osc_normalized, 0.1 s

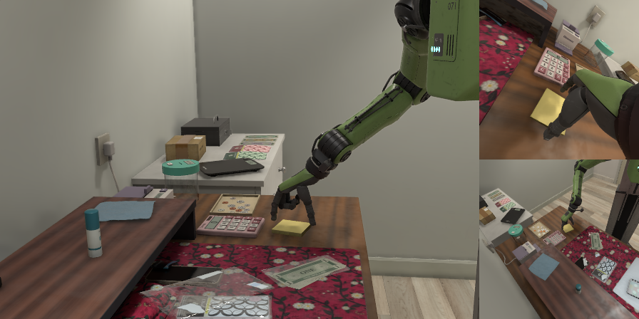R 290 -407 782, 3 4 -100, 82 -57 0, 64, tips 15 -8 124, 15 98 125, 6 44 74, -10 40 66. Camera 654 878 1258, -17 -96 -23, -98 18 -3

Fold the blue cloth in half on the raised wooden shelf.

[0.086, 0.021, 0.097, -0.057, -0.009, -0.011, 0.04, 0.001, 0.020, 0.000, 0.001, -0.014, 0.000, 0.000, 0.000, 0.000, 0.000, 0.000, 0.000]
